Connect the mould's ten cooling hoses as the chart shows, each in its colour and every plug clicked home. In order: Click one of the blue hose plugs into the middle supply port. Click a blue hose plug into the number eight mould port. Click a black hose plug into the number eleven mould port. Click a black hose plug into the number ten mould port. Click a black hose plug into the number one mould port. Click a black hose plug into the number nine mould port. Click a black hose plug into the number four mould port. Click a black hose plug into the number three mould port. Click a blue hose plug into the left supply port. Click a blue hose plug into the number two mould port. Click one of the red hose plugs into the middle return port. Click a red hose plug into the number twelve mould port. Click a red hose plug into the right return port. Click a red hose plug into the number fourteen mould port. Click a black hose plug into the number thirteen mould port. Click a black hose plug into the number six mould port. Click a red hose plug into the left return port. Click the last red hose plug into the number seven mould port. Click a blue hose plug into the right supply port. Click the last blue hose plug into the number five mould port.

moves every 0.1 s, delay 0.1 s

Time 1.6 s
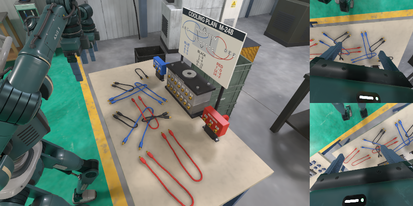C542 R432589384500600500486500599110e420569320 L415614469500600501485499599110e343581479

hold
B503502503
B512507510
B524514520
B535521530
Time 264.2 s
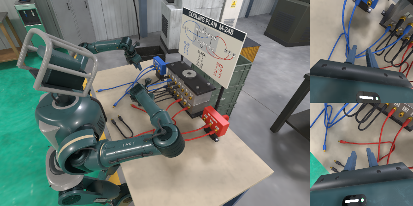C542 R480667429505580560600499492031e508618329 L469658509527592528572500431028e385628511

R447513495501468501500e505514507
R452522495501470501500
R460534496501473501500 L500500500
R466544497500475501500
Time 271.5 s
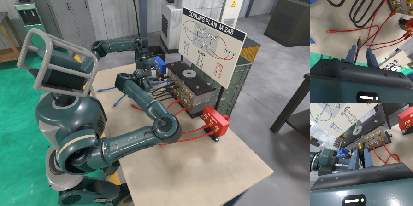C542 R502632435570539560543544421017e507617343 L488652460519591464575463445031e412623504

R503496501501505501500
R501498500
hold
hold
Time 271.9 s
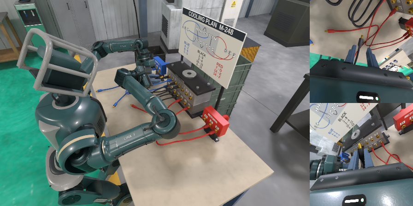C542 R503630435573540556537545419017e507616345 L489652459519591464575463445031e412623504

hold
hold
hold
hold
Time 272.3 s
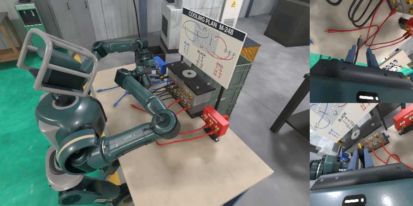C542 R503630435573540556537545419017e507616345 L489652459519591464575463445031e412623504

hold
hold
hold
hold
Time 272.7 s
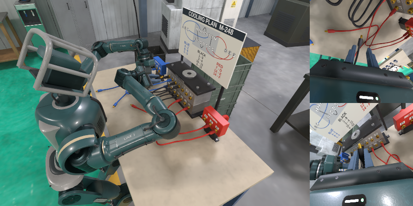C542 R503630435573540556537545419017e507616345 L489652459519591464575463445031e412623504

hold
hold
hold
hold
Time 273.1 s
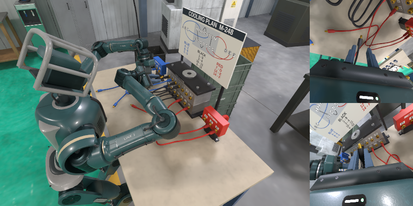C542 R503630435573540556537545419017e507616345 L489652459519591464575463445031e412623504

hold
hold
hold
hold
hold
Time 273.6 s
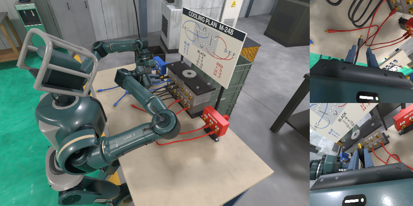C542 R503630435573540556537545419017e507616345 L489652459519591464575463445031e412623504

L500503498500500499500
L500508496500500498500
L500516493501500498500
L500521490501500498500
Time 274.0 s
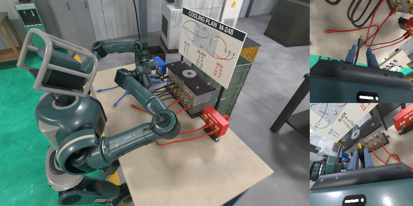C542 R503630435573540556537545419017e507616345 L489656457521591465574462445031e411624505

L501523489501500498500
L502523490501499498500
L504521491
L505518493
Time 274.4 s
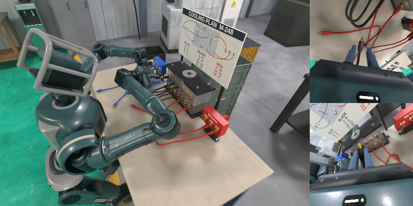C542 R503630435573540556537545419017e507616345 L490665453523591466574461445031e412627505

L503514495
L502509497
L501504498
Le499498500
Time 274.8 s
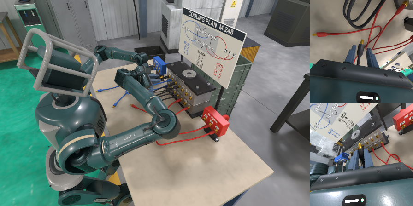C542 R503630435573540556537545419017e507616345 L491669452523591466574461445031e414629505

hold
L500499501499500500469
hold
L500500500500500500500
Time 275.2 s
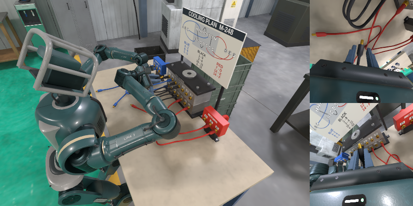C542 R503630435573540556537545419017e507616345 L491670452523591466574460446022e413629505

hold
hold
hold
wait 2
R502504500498500501500 L499499506502501498500
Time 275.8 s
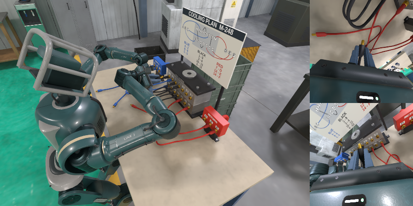C542 R503630435573540556537545419017e507616345 L491670451523591466574461445016e413628505

R505510500495499502500 L499497513505502496500
R510519499491498504500e503505495 L499495524509504494500
R513527499488497505500e503506495 L499493532512505492500
R514533502484496506500 L499491537515506489500
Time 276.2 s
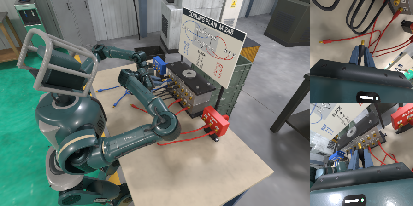C542 R506636435570548553537539416017e507617344 L490668459528592474569461439016e410628506

R513535505481496507500 L500490537518507487500
R511534508480496508500 L503490533519507487500
R509534510481495508500 L505490528519507487500
R509533511482495507500 L507491524518507487500
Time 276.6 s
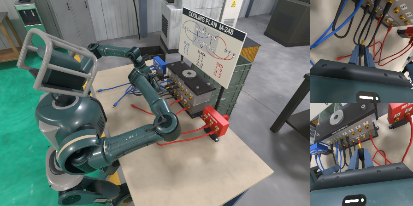C542 R511651437561568541539519410017e508621346 L491664474544590494555468423016e402627509

R509532511483496506500 L507492521516507488500
R511534511486497505500 L509494519513506491500
R513537511491498503500 L511497515509504494500e498499500
R517538510496499501500 L513502511505502497500e503498499
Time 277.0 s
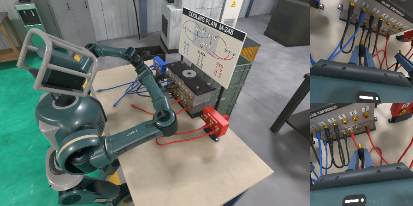C542 R516665442552581527543502410017e507625355 L494661482557582509544479413016e397628510

R519539510 L514504508503501499500
R519539510500499500500 L514505507502500500500
R519537509 L514505507
R520533509 L514506506501500501500
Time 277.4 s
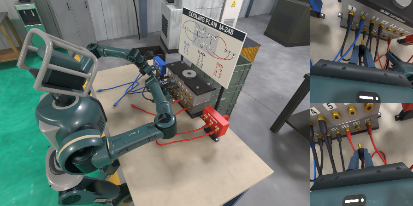C542 R525684447551582525544500410017e508636360 L501663487558580512543482412016e401628509

R520527510 L514506506
R518520509 L512505506
R515514507 L510505505
R511509505 L507504503
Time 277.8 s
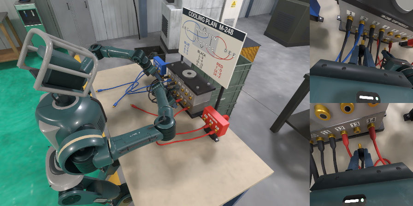C542 R532694451551582525544500410017e507642363 L506666489558581513544483412016e406629508

R507505504 L504502502
R504502502
hold
L500499500
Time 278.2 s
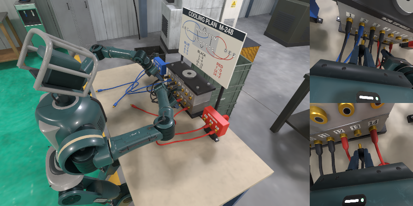C542 R534695452551582525544500410017e507643364 L507667490558580513544483412016e406629508

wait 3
R504500501 L499500500500501500500
R507500503
R509500505 L500500500
R511500505
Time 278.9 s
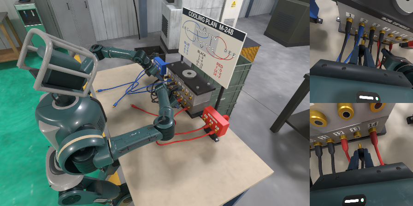C542 R536695452551582525544500410017e507643364 L507667490558580513543483411016e406629508

R511500505
R510500505
R509500505
R509500504
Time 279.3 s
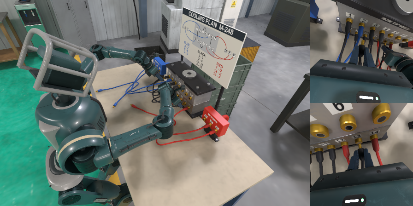C542 R540695454551582525544500410017e506644367 L508667490558580513543483411016e406629508

R510500504
R511500505
R510500504
R510501504
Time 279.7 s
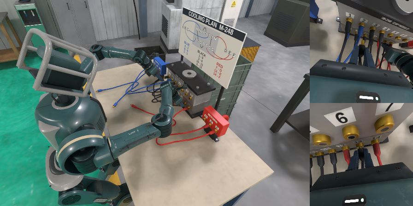C542 R543695456550583524544500410017e504644369 L507666489558580513543483411016e406629508

R508500503
hold
hold
R503500501
R500500499
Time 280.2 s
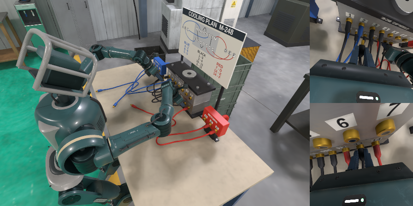C542 R544695456550583524543500410017e504645370 L507666489558580513543483411016e406629508

R499500499
R499500499
hold
hold
R499500499500500500515
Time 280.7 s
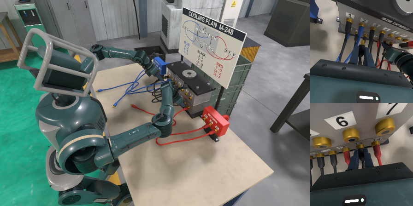C542 R544695456551582525544500410017e505644369 L508667490558580513543483411016e406629508

R499500499500500500512
hold
hold
R499498499
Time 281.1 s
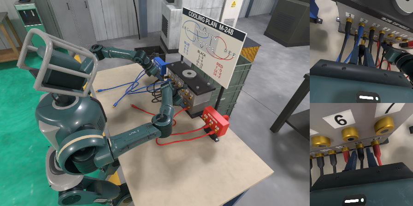C542 R544695456551582525544500410029e505644368 L508667490558580513543483411016e406629508

R497495498
R493489497
R489483495
R485477493e503483492
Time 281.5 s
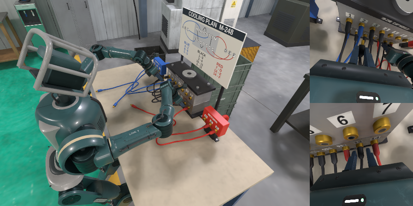C542 R542692455552582525544500410029e506642366 L508667490558580513543483411016e406629508

R483472492
R482471490
R480471490
R479471488
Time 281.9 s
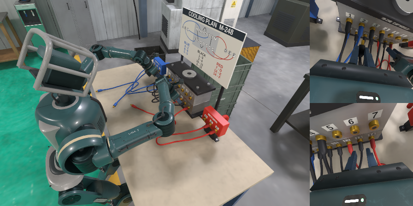C542 R535682452552582525544500410029e507636363 L508667490558580513543483411016e406629508

R477470486
R480472479499502501500 L500499497
R486474471498504502500 L501499494501500501500
R495479461498505503500 L505499487502500501500
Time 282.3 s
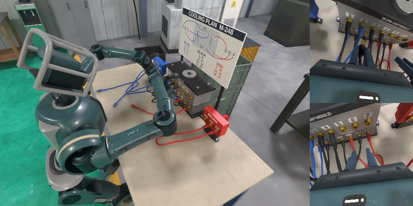C542 R526669445552582525543500410029e507628358 L508667489558580513543483411016e407629508

R504484452498506504500 L508499478503500502500
R510490446498507504500 L511498470504501502500
R513494443498507504500 L514497464504501502500e529487484
R514495442498507504500 L514497462504500502500e532485480
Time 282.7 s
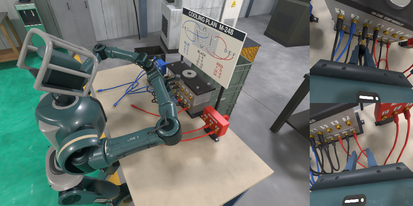C542 R527661423549585518534500406029e511625338 L512666479556581517543488411016e417625503

R514494441499507504500 L515498461505500503500
R514493442499506504500 L515500463505500503500
R513493444498506504500e493500452 L515501465504500502500
R513491444498507504500 L516503470503500502500
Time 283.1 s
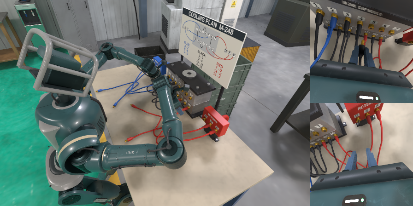C542 R532659398546588513525501403029e509626316 L519666463553582523544497410016e431621492

R512491445499507504500 L517507477
R512492449499506504500 L518512486501501501500
R511492454499506504500 L519515493
R508493464499506504500 L519515498
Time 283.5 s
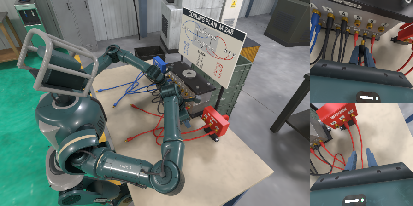C542 R536656378543590508517500401029e505627303 L525669455552582525544500410016e438621486

R506496476499505502500 L517513500
R503498487499503501500 L513510502
L509506503
L504503502
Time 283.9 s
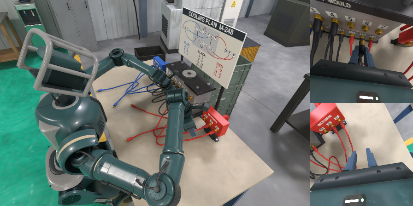C542 R539653366539592504510500401029e502629296 L533675455552582525543500410016e443626482

R500500500
L500500500
hold
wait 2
L503499501
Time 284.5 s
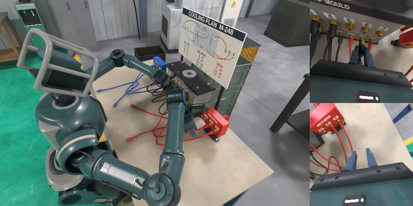C542 R539653366539592504510500401029e502629296 L534675455552582525543500410016e444626482

L506499502
L508500504
L510500505
L510500504
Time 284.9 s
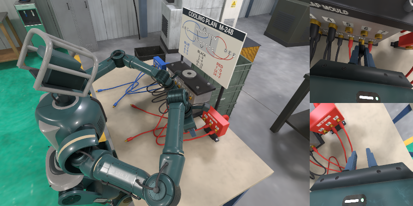C542 R539653366539592504510500401029e502629296 L536675457552582525543500410016e445626481

L509500503
L508500504
L508499505
L509500504
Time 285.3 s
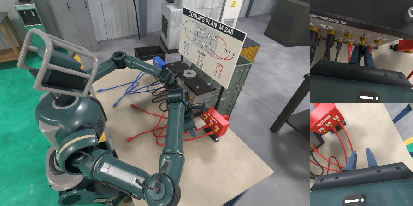C542 R539653366539592504510500401029e502629296 L540675459552582525543500410016e446628480

L510500504
L509500504
L510500504
L508500503500500499500
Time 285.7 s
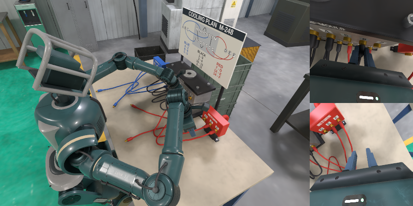C542 R538653366540592504510500401029e502629296 L542675460551582525544500410016e448628478

hold
hold
L502500500
L498500499
L498500498
